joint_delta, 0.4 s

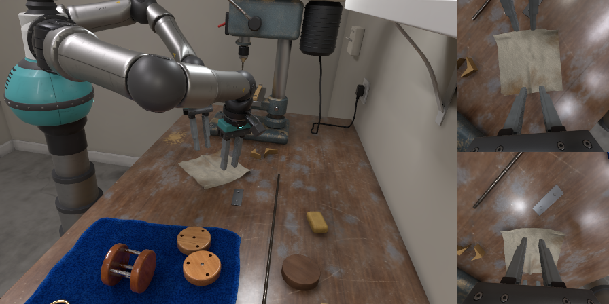R joints 82 77 -95 106 92 -74 -61, 354 -318 52, 0 14 -99, -100 1 0, 24. L joints 106 -10 -125 85 -64 41 -7, 347 -178 51, 0 -25 -97, -100 -2 1, 26. Torso joints 308. Camera -61 -915 466, 50 73 -46, 84 -55 4

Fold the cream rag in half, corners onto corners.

R449495481495471570500502 L450478465470472468506500
